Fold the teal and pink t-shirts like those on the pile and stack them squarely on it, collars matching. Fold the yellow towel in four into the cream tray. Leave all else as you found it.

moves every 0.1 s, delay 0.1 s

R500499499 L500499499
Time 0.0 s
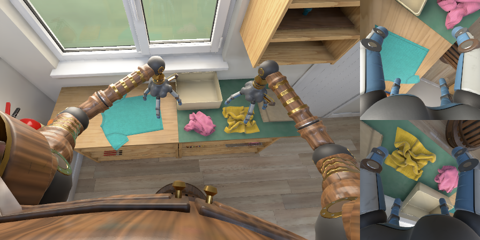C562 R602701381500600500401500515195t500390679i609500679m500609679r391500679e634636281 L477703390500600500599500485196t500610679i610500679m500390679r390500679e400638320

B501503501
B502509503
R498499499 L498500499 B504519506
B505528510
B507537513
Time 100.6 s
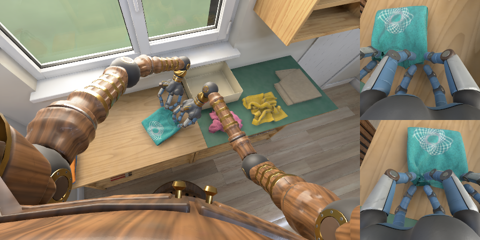C562 R505719362445580476504531595037t500472679i528500678m500528679r472500679e580662281 L483719392463580453407470521036t500528679i528500679m500473679r472500679e455608353

R506492501504500494500 L503492503505499495500
R507489501507501490500 L503489505508499491500
R506487500508501487500 L502486505511499489500e455482506
R502486498507500485500 L500485502513499489500e449481503
R499487497507500484500 L498486498514500489500e447484499
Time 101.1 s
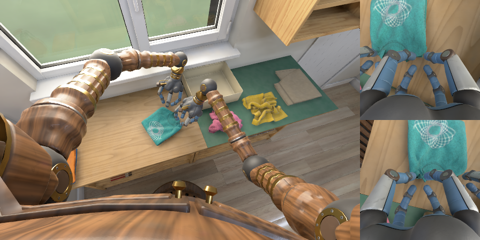C562 R508714363459590485509520597037t500472679i528500678m500528679r472500679e580663279 L485714395475590465404479517036t500528679i528500679m499473679r472500679e439602356

R497488495506500483500 L495487496514500489500e448487495
R496488493506500483500e498493514 L493487496514500490500e450489491
R494488491506500484500 L491489494514500490500e451492487
R492490489505500485500 L489490493513500490500e453493485
R491492490504499487500 L489492493510499492500e463495486
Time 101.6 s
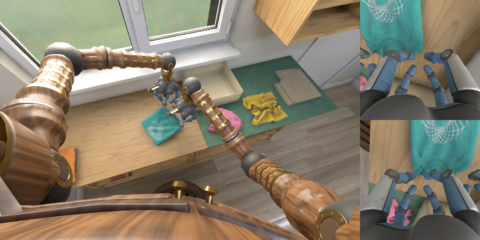C562 R507708360489599496513505599037t500472679i528500678m500528679r472500679e579661282 L482708394493599491401494514036t500528679i528500679m500473679r472500679e409593352

R493494493503500491500 L492494494507499495500
L497497497503500497500
R501499498500500499500 L500499498
L502499499500500500500
hold
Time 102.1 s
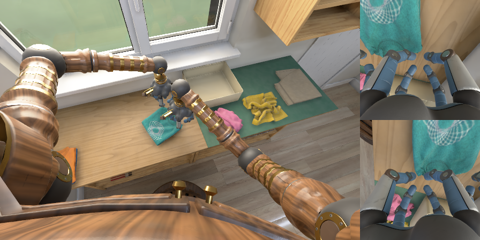C562 R505706358500600500513500599037t500472679i528500678m500528679r472500679e577660286 L480706393500600500401500513036t500528679i528500679m500473679r472500679e397592348

hold
hold
R500504499 L501504497
R499509500 L502509495
R498515500 L504514494
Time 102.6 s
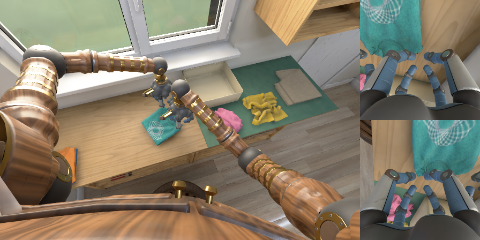C562 R505708358500600499513500599037t500472679i528500678m500528679r472500679e576660286 L480708392500600500401500513036t500528679i528500679m500473679r472500679e397593347

R497519501 L504519493
R497521500 L503521493
R497521500 L502521495e509512500
R498522500501499500500 L502521495
R500521500 L502521496
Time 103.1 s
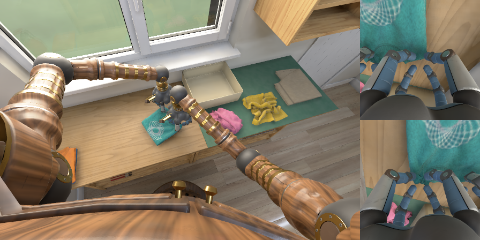C562 R503719359500600499513501599037t500472679i528500678m500528679r472500679e575661285 L481719390500600500401500513036t500528679i528500679m500473679r472500679e400598347

R500516500 L501516497
R500511499 L501511498
R501507499 L501506499
R501505499m501500500 L501504498
Ri501500502
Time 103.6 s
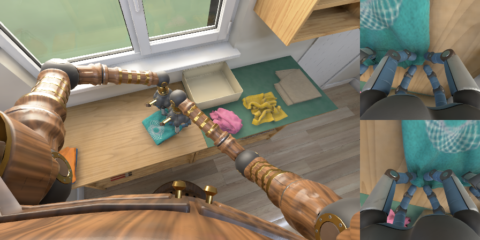C562 R503725360500600500513500599036t500473679i527500677m499528679r472500679e574662284 L481726390500600500401500513036t500528679i527500678m499473679r472500679e402604346

Ri502500502m501500500
Ri502500503 Li503499502
Ri503501503
hold
Rt500505500i503501501m501496500r505500500 Lt500495500i498500502m501506500r506500500
hold
Rt500505500m501496500r505500500 L500502499t500494500i502500501m500506499r507500499
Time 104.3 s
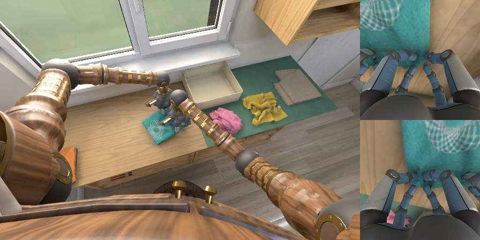C562 R502725361499600500513500599032t500475679i526500678m500526679r474500679e574662284 L481726390500600499401500513031t500525679i525501678m500475680r475500680e402604347

Rt500505500m500495500r505500500 Lt500494499m500507499r507500499
Rt500505500m500495500r506500500 Lt500494500r506500500
Rt500506500m500495500r506500500 Lt500494500m500506500r505500500
Rt500500499m500494499r506500499 Lt500494500m500506500r506500500
Rm500494499r507500499 Lt500493499m500506499r506500499
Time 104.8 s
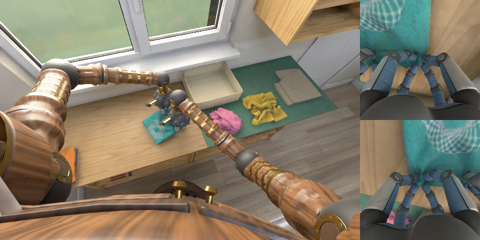C562 R502725361500600500513500599021t500480680i527500677m500521680r482500680e574662284 L481726390500600500401500513015t500517680i526500677m500483680r484500679e402604346

Rm500499499r507500499 Lt500493499m500508499r506500499
Rr507500499 Lt500498499m500508499r506500499
Rr507500499 Lm500508498r506500499
Ri502501501m500499499r503500498 Li502500501m500503498r507500499
Rt500509495i488501495m500485492r516500490 Lr509499501
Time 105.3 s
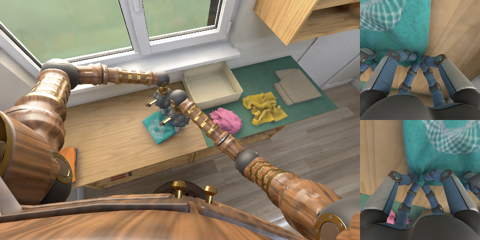C562 R502725361500600501513500599023t500479679i527499677m500521679r487500680e574662284 L481726390500600500401500513009t500515680i527501678m501487681r489501681e402604346

Rt500519489i475501487m500472483r528500480 Lr509499500
Rt500523485i468500480m500466476r534500473 Lt500494497i496500499m499511495r512499495
R500502498500500500500i476500484r532501475 Lt500484491i481500491m499525485r522500482
R500502498i480500487m499469478 Lt500476484i469500482m499537474r534500469
Rt500520487 Lt500474482i469500480m498538470r537500466
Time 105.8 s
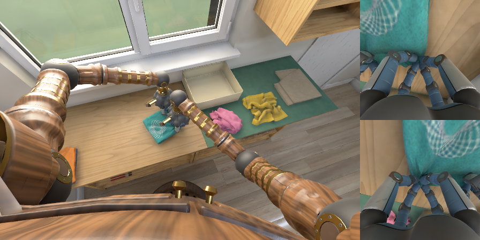C562 R502726360500600500513500599013t500483676i514500672m501516676r492499676e574662284 L481726390500600500401500513003t500512678i521500676m502490679r494500680e402604346

Lm498537471r537500468
R500502498 Li474500482m498536472r537500469
L500501497
R499502498
hold
L500501497
R499502498
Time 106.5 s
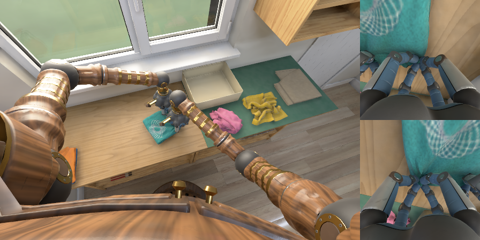C562 R502726360500600501513499599013t500483676i514500672m501516676r492499676e574662284 L481726389500600500401500513002t500511678i519500675m502490678r494500679e401604346

L500501497
hold
R499502499 L500501497
hold
L500501497
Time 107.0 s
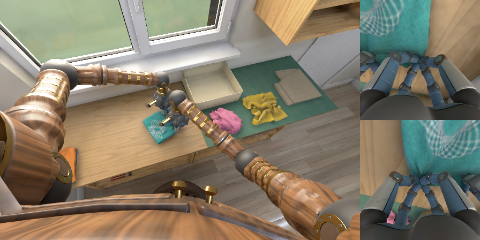C562 R502726360500600500513500599013t500483676i514500672m501516676r492499676e573661284 L481726389500600500401500513002t500511678i519500675m502490678r494500679e401604346

R500502498
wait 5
R499498498 L500498498
R499494497501500500500e502498503 L499493497500501499500
R498488496503500499500 L498487497500501497500
R498482496504500498500 L497482496501500496500
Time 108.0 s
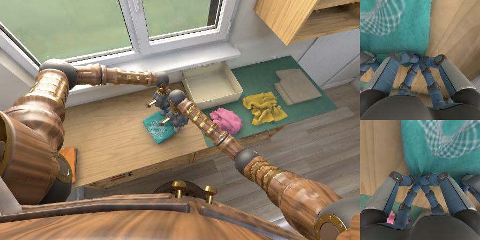C562 R501724359500600502513498599013t500483676i513500672m501516676r492499676e574661284 L481724388502600500401501514001t500511678i518501674m502491678r494500679e398602344

R498480496503500498500r531501476 L497480496501499497500e487490497
R498481496503500498500 L497480497501500497500e488489498
R499481497504500498500 L498481497501500496500e487491496
R499482497504500499500 L498482497500500496500
R499485497502500499500 L499485498500500497500
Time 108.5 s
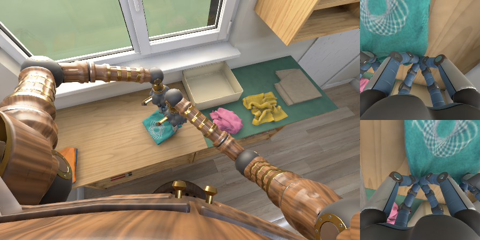C562 R500715359504600508513491599013t500483676i513500672m501515676r492499676e574662284 L479715387508600502401507513001t500511678i518501674m502491678r494500679e391598342

R499490497501500499500 L500490498500500498500
L500495498
hold
L501499499
R501499499
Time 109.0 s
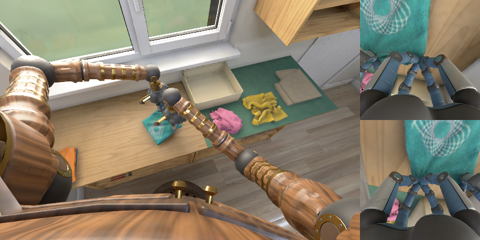C562 R499710358505599510512489599013t500483676i513500672m501515676r492499676e574661284 L479710386511599502401511513001t500511678i518501674m502491678r494500679e388596341

hold
hold
R502499498
hold
hold
hold
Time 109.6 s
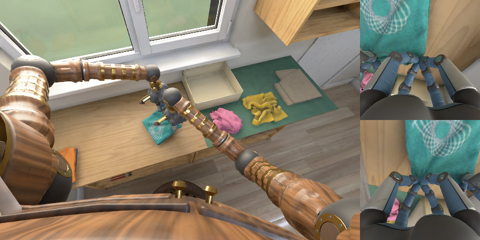C562 R499710358505599510512489599013t500483676i513500672m501515676r492499676e574662284 L479710386511599502401511513001t500511678i518501674m502491678r494500679e388596341

R499494498501500499500 L498493497501500499500
R497487496502500498500 L496486496502500498500
R494480493503500498500 L494481494502500497500
R492477491503500497500 L493477492502500497500
R490474490503500496500e495492514 L490473491502500496500t500476484
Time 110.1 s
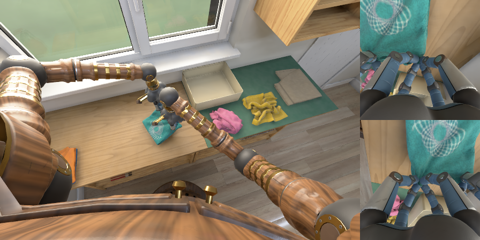C562 R497704356507599514512486598013t500483676i513500672m501515676r492499676e573661285 L477704385514599504402514513001t500511678i518501674m502491678r494500679e383594338

R490473490504501496500e494491516 L489472490502500495500
R490475491503500497500e495491517 L490476490502500496500
R489479491502500497500e503483528 L491480491502500497500
R490480491503500497500e512470544 L491480491502500497500
R490479490502500497500e513460552 L489478490502500497500
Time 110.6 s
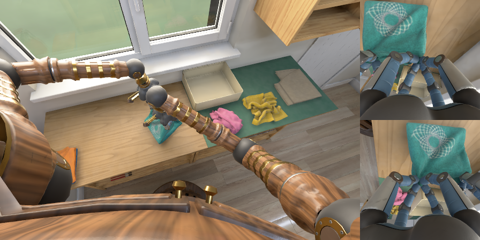C562 R491691352514597520511478597013t500483676i513500672m501515676r492499676e572656295 L472691381522597509403520514001t500511678i518501674m502491678r494500679e371587330

R487477487501500498500e506456551 L486476487502500497500
R485476485501500498500e497456546 L484475486502500497500
R484476485501501498500e490457540 L483476485501500497500
R482476484501501498500e484459535 L482478484501500497500
R482478484501500498500e480461530 L482479484502500498500
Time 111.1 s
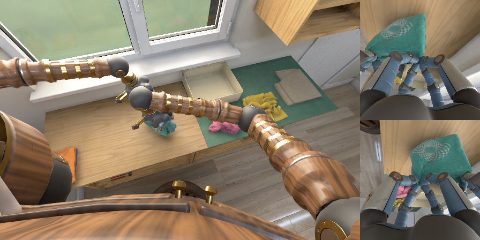C562 R482677344520595525511473596013t500483676i513500672m501515676r492499676e571629323 L462677373528595513404526515001t500511678i518501674m502491678r494500679e356579314

R483481485501500498500e479466524 L484481485502501498500
R485484486500500498500e479471518 L486483487501501498500
R488487489500500499500e483474515 L489487489501500498500
R492491492e488477512 L492491492
R497495495500500500500 L496496495
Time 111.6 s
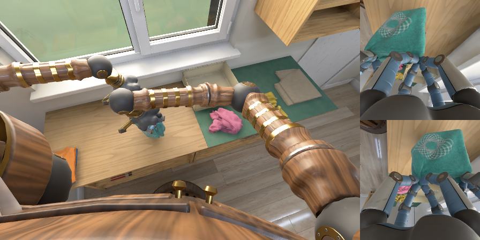C562 R475669338522594527510471595013t500483676i513500672m501515676r492499676e562613333 L455669367531594516405529516001t500511678i518501674m502491678r494500679e348573303

R500498498
hold
hold
hold
hold
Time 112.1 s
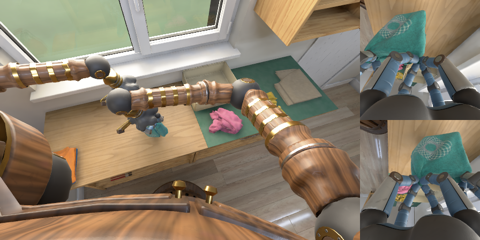C562 R474669338523594527510471595013t500483676i513500672m501515676r492499676e561613333 L454669367531594515405528516001t500511678i518501674m502491678r494500679e348573302

hold
hold
hold
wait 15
R504499497499500501500e504496502 L504498497499500501500
R508499495499500502500e510493504 L508498495499500502500
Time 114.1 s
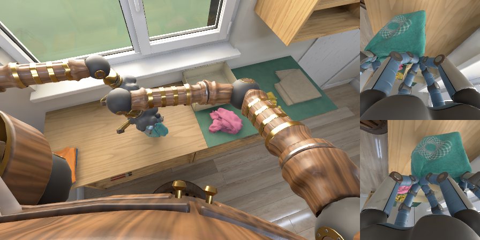C562 R474669338523594527510471595013t500483676i513500672m501515676r492499676e561613333 L454669367531594515405528516001t500511678i518501674m502491678r494500679e348573302

R511499494498500503500e515489506 L511499494498500503500
R513499492497500504500e518485507 L514499492497500504500
R515498491496500505500e522483507 L515499490497500505500
R515499489495500505500e523484506 L516499489496500505500
R515499489495500505500e523484505 L515499488496500505500
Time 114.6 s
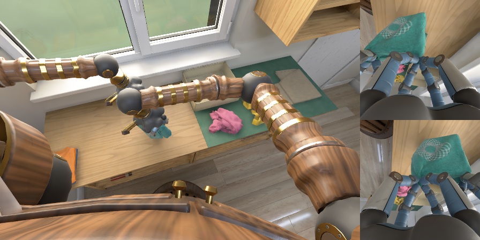C562 R480669335517596523511475596013t500483676i513500672m501515676r492499676e571607336 L459669363525596511404523514001t500511678i518501674m502491678r494500679e353572311

R514499489496500505500e524483505 L514499488496501505500
R514499488496500505500e524485503 L514500488496501505500
R514499488495500505500e524493499 L514499488496500505500
R514500487495500505500e524502495 L514499487496500505500
R514501487496500504500 L514500486496500505500
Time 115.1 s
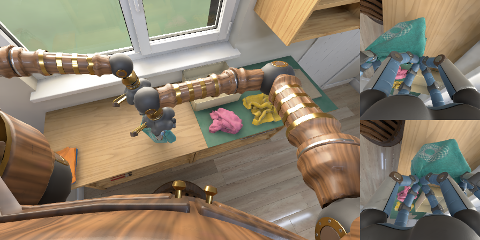C562 R487669328506599514513485598012t500483676i513500672m501515676r492499676e586600337 L467669356515599503402515513001t500511678i518501674m502491678r494500679e363570325

R514501485496500504500 L514501485497500505500
R514502483496500504500 L514502483497500504500e519500519
R513504483497500504500 L513504483497501504500
R511505486497500504500 L511505485497501504500
R506506490 L506506490497500503500
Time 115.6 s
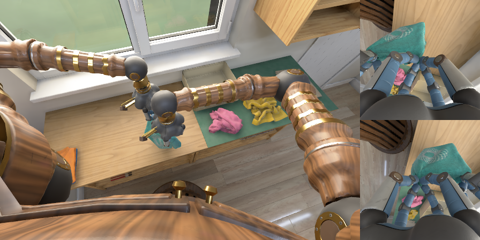C562 R494671320498600508514493599012t500483676i513500672m501515676r492499676e598605332 L474671348507600497401507513001t500511678i518501674m502491678r494500679e372571334

R501508494498499502500 L501507495498500502500
R493510496 L493509497
R487511498 L487511498
R486512499e486504502 L486512499
R488512500e489503502 L488512500
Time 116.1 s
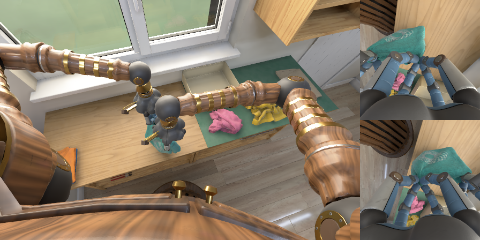C562 R491676318496600505513496599012t500483676i513500672m501515676r492499676e596608331 L471675346504600494401505513001t500511678i518501674m502491678r494500679e370573333

R493511503 L492512503
R497511506 L497510507
R498510511 L498509511
R497509514 L497509513
R495508514 L495509514
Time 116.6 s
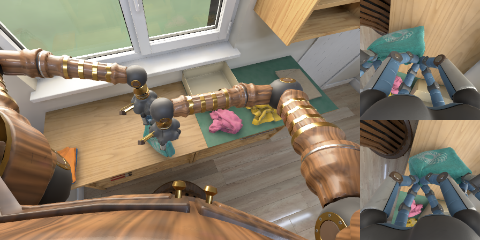C562 R487683322496600505513496599012t500483676i513500672m501515676r492499676e592610331 L467683351504600494401505513001t500511678i518501674m502491678r494500679e369576331

R495508514e497507497 L495508514
R496508514e498509496 L496507513
R498508513 L497507513e503501503
R498508513 L498508514e505503504
R498507513 L499507514e505503504
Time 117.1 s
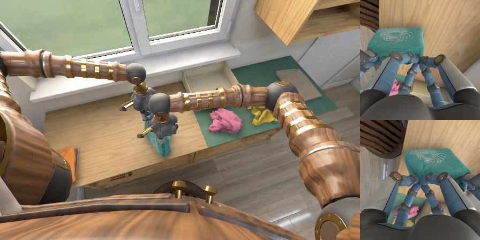C562 R485687330496600505513496599012t500483676i513500672m501515676r492499676e591613330 L464687358504600494401505513001t500511678i518501674m502491678r494500679e370577332

R498506512 L498506512
R499505511 L498505511
R499504508 L499504509
R500503506 L500502506
L500500503501500500500
